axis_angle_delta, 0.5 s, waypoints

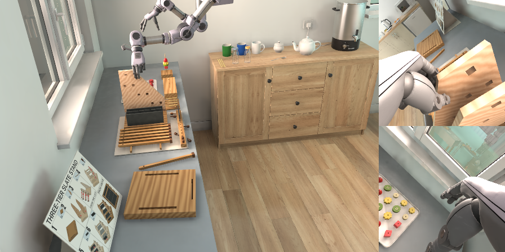R 401 -276 396, 8 -2 -100, 100 0 8, 96, tips 15 -12 123, 26 105 124, 5 106 125, -16 106 122, -40 102 103. L 613 338 297, 0 0 -100, -19 -98 0, 5, tips 14 -38 124, 21 -58 125, 5 -58 125, -12 -41 58, -27 -38 54. Base. Camera 840 2337 1083, -22 -84 -50, -96 28 -6

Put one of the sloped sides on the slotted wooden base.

right position: 0.0 0.0 0.0; thumb: 0.0 0.0 0.0; index: 0.0 0.0 0.0; ring: 0.0 0.0 0.0
left position: 0.2 2.0 9.9; rotation: -0.02 0.04 -1.00 7.0; gripper: 0.0; thumb: 0.7 -4.1 -2.4; index: -0.2 2.2 -1.0; middle: 0.0 2.1 -1.2; ring: 0.0 0.0 -0.1; little: 0.0 -0.1 -0.2
base: 0.0 0.0 0.0
